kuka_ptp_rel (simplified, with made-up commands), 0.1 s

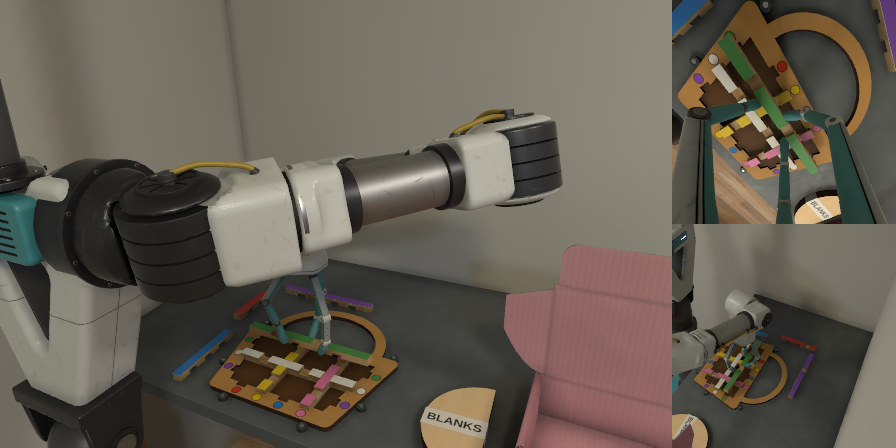R joints 99 47 -109 123 -94 76 -42, 370 -125 48, 0 1 -100, 46 -89 0, 50, tips 0 -45 200, 5 3 199, -37 22 200. Torso joints 364. Camera -295 -553 583, 82 44 -37, 46 -89 -5

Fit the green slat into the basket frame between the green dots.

PTP_REL {A1 0.27, A2 -0.11, A3 -0.51, A4 0.01, A5 -0.04, A6 -0.39, A7 0.08}
GRIP(34.6)
